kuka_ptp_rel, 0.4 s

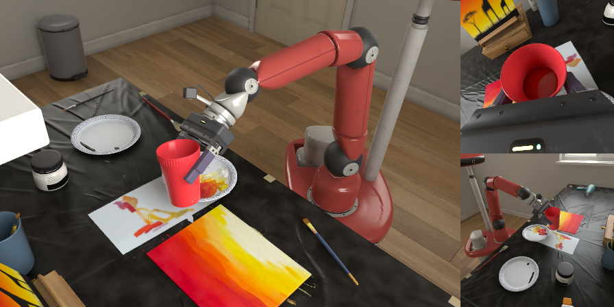R joints 77 2 21 95 25 28 164, 422 -460 867, 63 -56 -53, -75 -63 -22, 80. Torso joints 182. Camera 1085 -373 1445, -78 2 -63, -1 100 4

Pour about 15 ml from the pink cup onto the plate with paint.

PTP_REL {A1 0.11, A2 -6.72, A3 -2.79, A4 8.54, A5 10.57, A6 -0.95, A7 4.27}
GRIP(76.5)
